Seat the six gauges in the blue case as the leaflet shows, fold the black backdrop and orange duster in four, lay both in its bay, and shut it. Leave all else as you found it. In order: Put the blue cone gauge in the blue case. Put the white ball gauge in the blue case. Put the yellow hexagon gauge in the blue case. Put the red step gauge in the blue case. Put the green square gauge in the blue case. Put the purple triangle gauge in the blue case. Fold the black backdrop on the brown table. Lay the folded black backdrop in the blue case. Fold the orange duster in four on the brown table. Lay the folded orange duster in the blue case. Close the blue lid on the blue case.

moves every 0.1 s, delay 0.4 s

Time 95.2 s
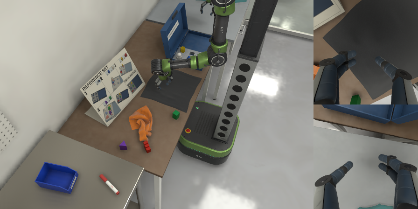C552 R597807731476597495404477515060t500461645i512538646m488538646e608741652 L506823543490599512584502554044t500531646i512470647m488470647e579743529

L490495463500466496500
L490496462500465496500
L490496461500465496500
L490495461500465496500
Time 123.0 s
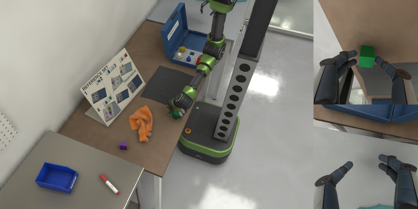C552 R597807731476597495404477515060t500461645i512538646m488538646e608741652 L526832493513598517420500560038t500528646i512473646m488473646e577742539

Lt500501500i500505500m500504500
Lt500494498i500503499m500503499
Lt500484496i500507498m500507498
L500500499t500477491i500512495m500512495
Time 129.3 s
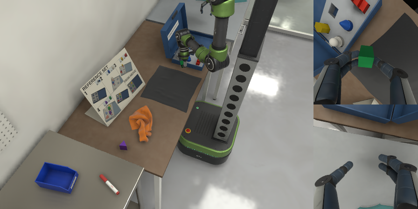C552 R597807731476597495404477515060t500461645i512538646m488538646e608741652 L542814592502595532511531406026t500522645i512479646m488479646e576742514

L516489524501534509500
L515491525501533509500
L514493526500533509500
L513496526500533509500
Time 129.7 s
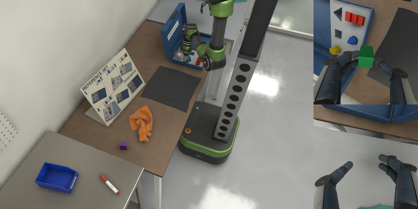C552 R597807731476597495404477515060t500461645i512538646m488538646e608741652 L548809601505595531470531410026t500522645i512479646m488479646e573742517

L513497526500534508500
L512500526501534508500
L511501526501534508500
L511504526501533508500
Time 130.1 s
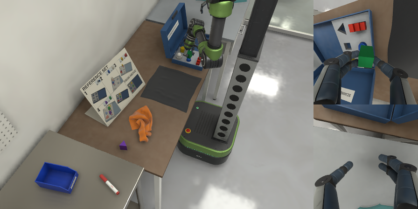C552 R597807731476597495404477515060t500461645i512538646m488538646e608741652 L553806610506596529434526430026t500522645i512479646m488479646e570743521

L510506526500533508500
L509508526500533507500
L508509527501534507500
L508511526501534506500
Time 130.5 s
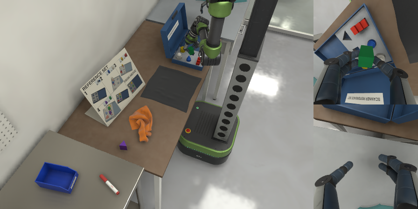C552 R597807731476597495404477515060t500461645i512538646m488538646e608741652 L557807619508596526409518462026t500522645i512479646m488479646e570743526

L507512525501532506500
L506514521501528505500
L505517516501522504500
L503520509501514502500
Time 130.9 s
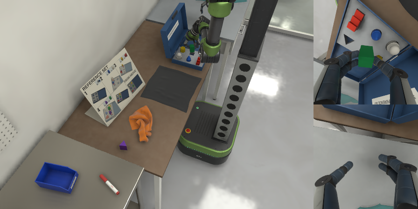C552 R597807731476597495404477515060t500461645i512538646m488538646e608741652 L560810629510597521400509502026t500522645i512479646m488479646e570743532

L501520503
L500514500
hold
hold
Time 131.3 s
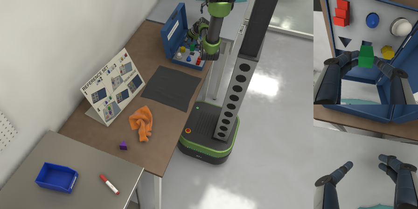C552 R597807731476597495404477515060t500461645i512538646m488538646e608741652 L562816637510598518406504533026t500522645i512479646m488479646e570743536

hold
L502503498501500502500
L503507497501501502500
L503509497501501502500
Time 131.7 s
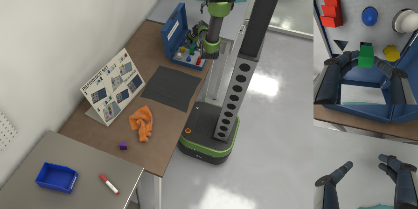C552 R597807731476597495404477515060t500461645i512538646m488538646e608741652 L562820637511598518407503537026t500522645i512479646m488479646e570743537

L502509498
L501509498
L501510499
L501512499
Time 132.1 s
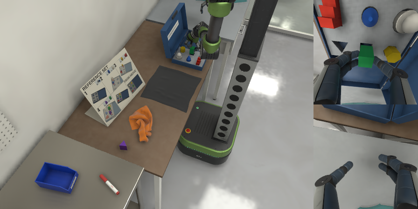C552 R597807731476597495404477515060t500461645i512538646m488538646e608741652 L562822637509598519407501537026t500522645i512479646m488479646e570743537

L501513499
L500509498
hold
hold
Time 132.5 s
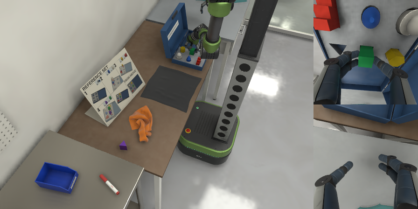C552 R597807731476597495404477515060t500461645i512538646m488538646e608741652 L562826637509598519407501537026t500522645i512479646m488479646e570743538

hold
R500491498502497500500 L501500499t500490497i500509497m500509497
R500481498504493499500 L501499499t500499500i500501500m500501500
R500466497507486498500 L501492499t500501500i500499500m500499500
R500455496510481497500 L500484499t500502500i500497500m500497500
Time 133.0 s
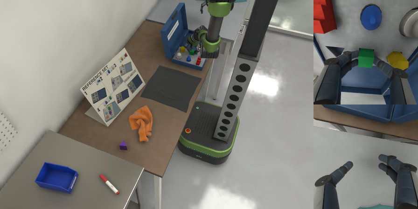C552 R597807731476597495404477515060t500461645i512538646m488538646e608741652 L562829637509598519407501537026t500522645i512479646m488479646e570743539

R500447494512478496500 L500472499t500503500i500496500m500496500
R500446492513479496500 L499466497t500499500i500500499m500500499
R500454493511482497500 L496472492500498500500t500505500i500495500m500495500
R501466494508487497500 L490483484499496499500t500505500i500495500
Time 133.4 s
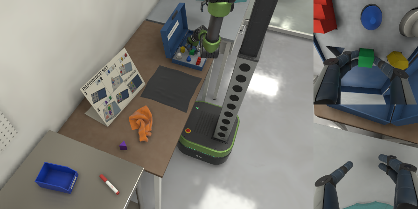C552 R597802731478597497403478507060t500461645i512538646m488538646e609741649 L562828637509598519407501537029t500524646i512478646m488477646e570743539

R501481497504492498500 L482492472498493497500
R501491498 L474493462497490495500
L466492450496487494500t500501500
L461490442495484494500t500501500
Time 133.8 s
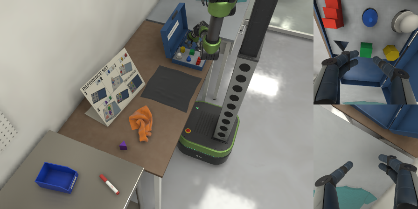C552 R597783729482598507404484478060t500461645i512538646m488538646e610743639 L561818636509598520407501536036t500527646i512474646m488474646e570743533

L459489437495483494500
L459488435494482495500
L459488435494483496500
L459488434494482497500
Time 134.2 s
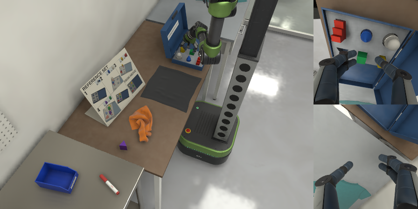C552 R597780729483598508405486473060t500461645i512538646m488538646e610743638 L552815622512598517403508524043t500530646i512471646m488471646e571743522

L460488434494482498500
L460488434493482498500
L460488434492482499500
L460488434492482499500
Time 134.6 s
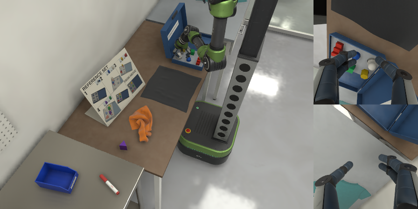C552 R597779729483598508405486473060t500461645i512538646m488538646e610743638 L539812603515598514401515506043t500531646i512471646m488471646e575742512

L460488434492481500500
L459488434492481500500
L459488434492481500500
L459487434492482501500
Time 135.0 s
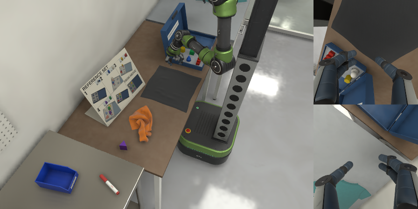C552 R597779729483598508405486473060t500461645i512538646m488538646e610743638 L524807577516598510404518480043t500531646i512471646m488471646e587740509

L461488433493482501500
L462488432493482502500
L463488431494482502500
L464488430495483503500
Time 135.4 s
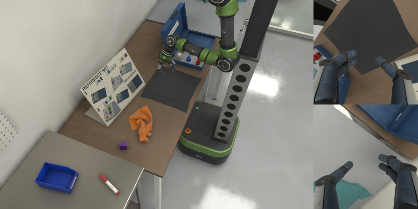C552 R597779729483598508405486473060t500461645i512538646m488538646e610743638 L510803554516599506411517458043t500531646i512471646m488471646e592740517

L464488430496483504500
L465488429497483504500
L467488429498483505500
L468488429499484505500
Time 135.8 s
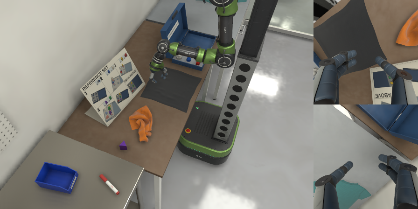C552 R597779729483598508405486473060t500461645i512538646m488538646e610743638 L498799534514599503420513441043t500531646i512471646m488471646e589741524

L471489434499485505500
L475490441500487504500
L481492454500490503500
L486494467500493503500
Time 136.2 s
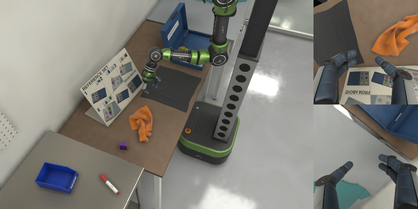C552 R597779729483598508405486473060t500461645i512538646m488538646e610743638 L485795507508600504435508424043t500531646i512471646m488471646e576743529

L492496482499496502500
L497498492
R501500500
hold
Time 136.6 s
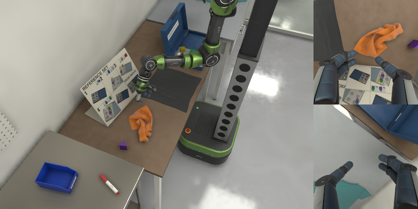C552 R597779729483598508405486473060t500461645i512538646m488538646e610743638 L477791488503600506447507415043t500531646i512471646m488471646e565743527

hold
hold
L501500499
R501503499e500504500 L501503499e500504500
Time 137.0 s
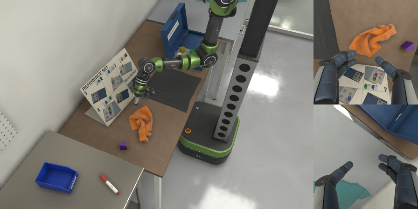C552 R597779729483598508405486473060t500461645i512538646m488538646e610743638 L475791485502600505449505414043t500531646i512471646m488471646e564743526

R501509499e500510500 L501509499e500510500
R501518499e500518500 L501518500e500518500
R501525500e500523499 L501525500e500523500
R501531500e500526499 L501531500e500525500
R501530500e500526499 L501530499e500526500
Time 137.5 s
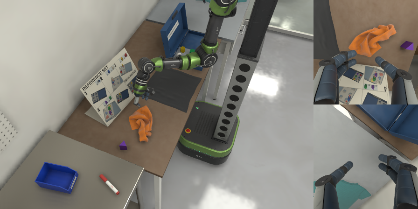C552 R597780729483598508405486473060t500461645i512538646m488538646e610743638 L475791485502600505449505414043t500531646i512471646m488471646e564743526

R501527499e500526499 L501527499e500526500
R501525499e500526500 L501525499e500526500
R501526499e500526499 L501526499e500526500
R501526500e500526500 L501526500e500526500
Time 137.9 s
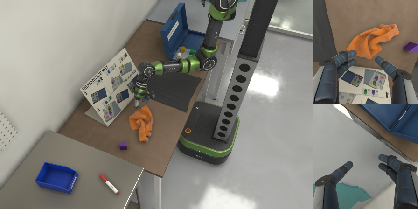C552 R597789729483598508405486473060t500461645i512538646m488538646e610752638 L475801485502600505449505414043t500531646i512471646m488471646e564752526

R501525500e500526500 L501525500e499526500
R501525500e500526500 L500525500e499526500
R501524500e500526500 L500524499e499526500
R501525499e500526500 L500525499e499526500
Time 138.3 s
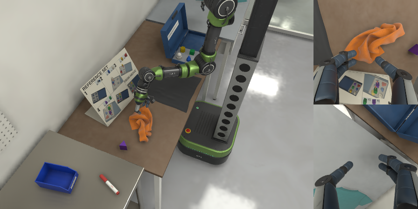C552 R597799729483598508405486473060t500461645i512538646m488538646e610761638 L475810485502600505449505414043t500531646i512471646m488471646e564762526

R501522499e500526500 L501522499e500526500
R500517499e500524501 L501517500e499524500
R500509500e500516501 L501509500e499516500
L501504500
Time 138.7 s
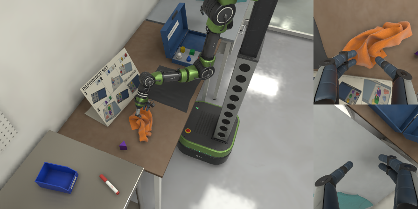C552 R597808729483598508405486473060t500461645i512538646m488538646e610770638 L475819485502600505449505414043t500531646i512471646m488471646e564771526

R501501500
hold
hold
hold
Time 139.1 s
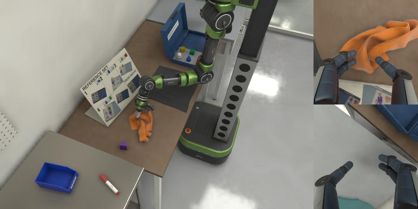C552 R597813729483598508405486473060t500461645i512538646m488538646e610777638 L475824485502600505449505414043t500531646i512471646m488471646e564777526

L497499493500498500500
L491498484500496499500
L483496470499492499500
L476495459499489499500
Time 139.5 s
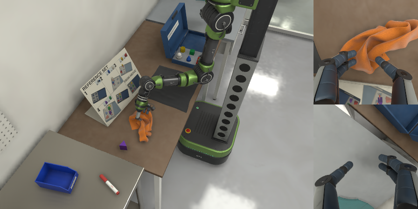C552 R597813729483598508405486473060t500461645i512538646m488538646e610777638 L475825485502600505449505414043t500531646i512471646m488471646e564777526

L469493448499486499500
L465490440498484499500
L463488435498482500500
L464487434497482501500
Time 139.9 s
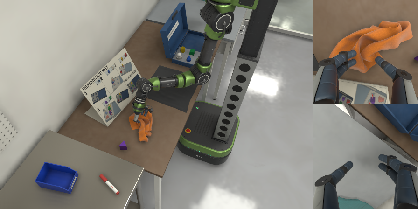C552 R597813729483598508405486473060t500461645i512538646m488538646e610777638 L470824477503600504456505410043t500531646i512471646m488471646e556776523

L467487439497484501500
L472488446497486502500
L479489459497489502500
L485492471498492502500
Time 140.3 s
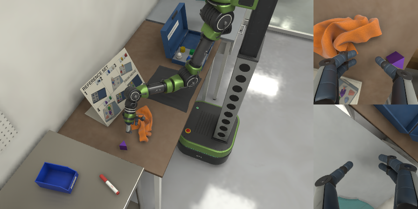C552 R597813729483598508405486473060t500461645i512538646m488538646e610777638 L458820455503600503475504403043t500531646i512471646m488471646e537769511

L492494484
L497497493499498501500
hold
L501499500
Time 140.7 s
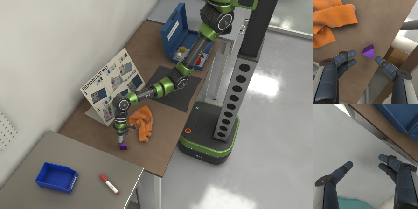C552 R597813728483598508405486473060t500461645i512538646m488538646e610777638 L449817439501600501489501401043t500531646i512471646m488471646e525761501

hold
hold
hold
hold
L502499501
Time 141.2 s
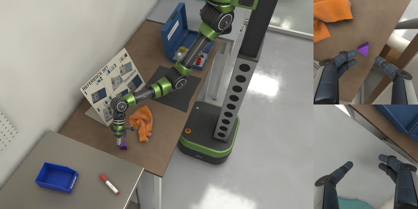C552 R597813729483598508405486473060t500461645i512538646m488538646e610777638 L448817437500600500491500400043t500531646i512471646m488471646e523760500

hold
hold
L501499501
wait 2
L501505501t500498499i500501500m500501500
L502511502t500492498i500505499m500505499
L502519503t500497500i500501500m500501500
L502523504t500492498i500506499m500506499
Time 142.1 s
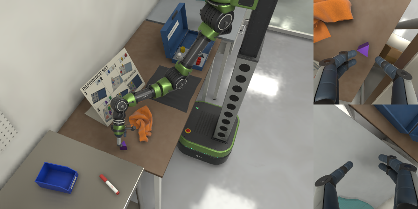C552 R597813729483598508405486473060t500461645i512538646m488538646e610777638 L448817438500600500491500400043t500531646i512471646m488471646e523760500

L502524503t500500501i500501500m500501500
L502523502t500503501i500500501m500499501
L501520501i500498501
L501517501
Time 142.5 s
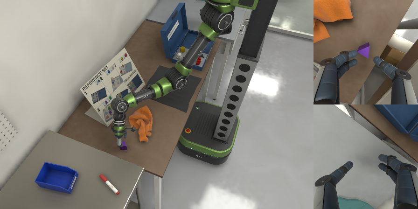C552 R597813729483598508405486473060t500461645i512538646m488538646e610777638 L448821438500600500491500400036t500526645i512473646m488473646e524760500

L501510500t500501500
hold
L501500500
Lt500496500i500504500m500505500
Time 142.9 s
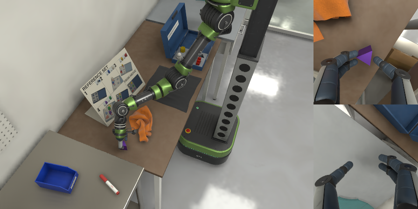C552 R597813729483598508405486473060t500461645i512538646m488538646e610777638 L449828439500600500491500400037t500527645i512474646m488474647e523760500

Li500505500
Lt500495500m500505500
Lt500495500i500505500m500505500
Lt500495500i500505500m500505500
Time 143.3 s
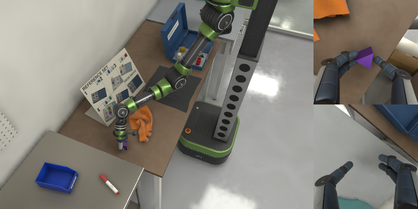C552 R597813729483598508405486473060t500461645i512538646m488538646e610777638 L449831439500600500491500400038t500528645i512473646m488473647e523760500

Lt500495500i500505500m500505500
Lt500495500i500505500m500505500
Lt500501500i500500501m500506500
Li500499500m500506500
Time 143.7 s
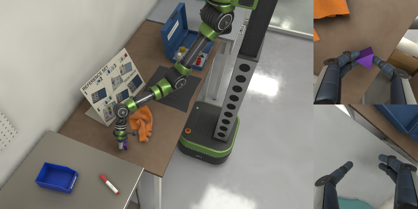C552 R597813729483598508405486473060t500461645i512538646m488538646e610777638 L449831439500600500491500400027t500523645i512478646m488479647e523760500

Lm500507499
Lm500507499
Lt500495499i500505499m500504499
Lt500486495i500511496m500508496
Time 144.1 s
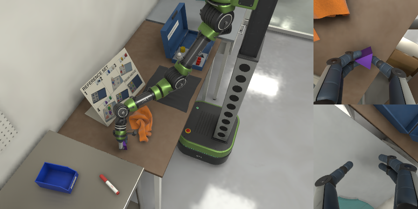C552 R597813729483598508405486473060t500461645i512538646m488538646e610777638 L449831439500600500491500400021t500521646i512482647m488484647e523760500

Lt500479492i500516494m500513494
Lt500481492m500514493
Lt500487495i500511496m500512495
hold
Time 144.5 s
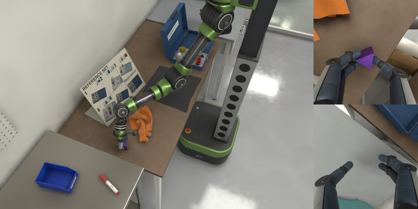C552 R597813729483598508405486473060t500461645i512538646m488538646e610777638 L449831439500600500491500400019t500521646i512482647m488488647e523760500

hold
R506500506499501500500 L501491500
R512499512499502501500 L501483500
R521499522498504501500 L501471500
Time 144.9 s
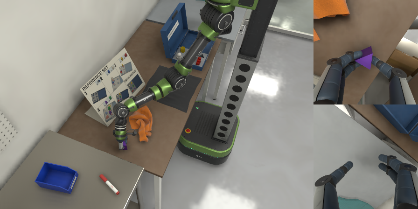C552 R597813729483598508405486473060t500461645i512538646m488538646e610777638 L449831439500600500491500400016t500519645i512484646m488488647e523760500

R529499529497505501500 L502465502
R534498534496506501500 L504472509500498501500t500485494i500513495m500514494
R535497535496506502500 L508486518500495503500t500483493i500514495m500515493
R529497529497505501500 L513499532500490505500t500481492i500516494m500517492
R522497521498504501500 L518505544500486508500
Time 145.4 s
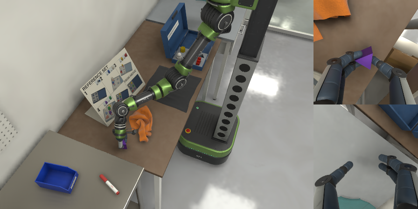C552 R601813733482598507404485476060t500461645i512538646m488538646e610776644 L448825439500600500491500400016t500519645i512484646m488488647e524760501

R513498511 L523507558501482510500
R507499505 L528508566502480511500
L530507571503479511500
L531505572503480511500
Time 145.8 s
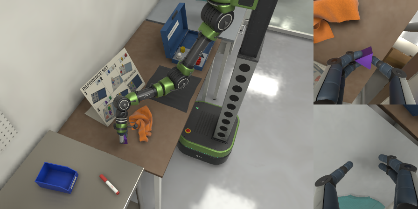C552 R612812744481598504403482483060t500461645i512538646m488538646e611773656 L451821446496600500499500400015t500518644i512484646m488488646e531766507

L531503572504481511500
L532502572504482511500
L533501572505483511500
L534501572506484510500
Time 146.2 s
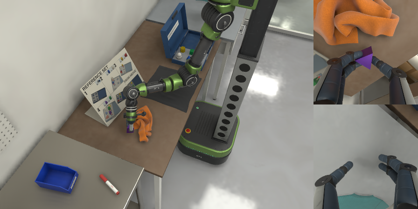C552 R614812746481598504403481484060t500461645i512538646m488538646e611773658 L458823466484599499519502402015t500518644i512484646m488488646e543773517

L535500571507486510500
L536500570507487509500
L538501569509487509500
L540501568510487508500
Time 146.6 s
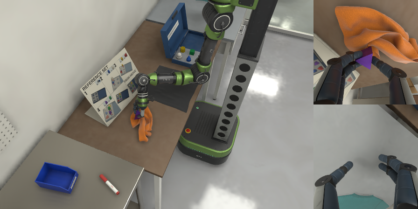C552 R614812747481598504403482485060t500461645i512538646m488538646e611773658 L470824494470595497542511410015t500518644i512484646m488488646e566777528

L542502567512488508500
L544502565514488506500
L547501563516489505500
L549500561517489503500
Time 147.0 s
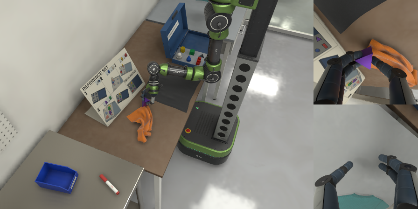C552 R614812747481598504403482485060t500461645i512538646m488538646e611773658 L482824519459591499554523419015t500518644i512484646m488488646e583776527

L550498560519489501500
L551496559520489498500
L551492558520490496500
L552488557519490494500
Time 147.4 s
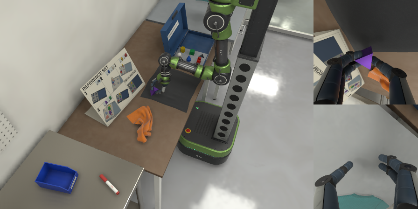C552 R614812747481598504403482485060t500461645i512538646m488538646e611773658 L497824542451587505562539432015t500518644i512484646m488488646e594773517

L551485557518490491500
L551482557517490489500
L551480557515490488500
L551479557513490487500
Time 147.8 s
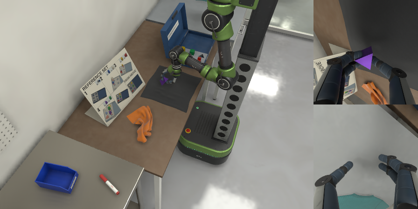C552 R614812747481598504403482485060t500461645i512538646m488538646e611773658 L512822560450585516570550449015t500518644i512484646m488488646e596771508

L551478557510490486500
L551479558508490484500
L552481558504489483500
L553485558501488482500
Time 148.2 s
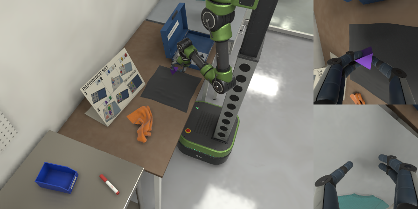C552 R614812747481598504403482485060t500461645i512538646m488538646e611773658 L532816583457586527582550471015t500518644i512484646m488488646e586771501

L555491558496486481500
L556497556492485480500
L556506553488484480500
L554512547485485481500
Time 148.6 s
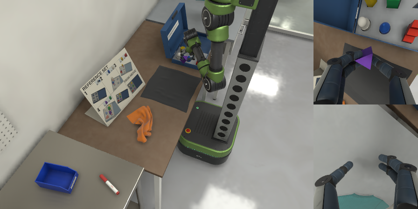C552 R614812747481598504403482485060t500461645i512538646m488538646e611773658 L547810600467590529591539484015t500518644i512484646m488488646e577774508

L545518538486487484500
L534521527488490488500
L520523515493494493500
L510522507497497496500
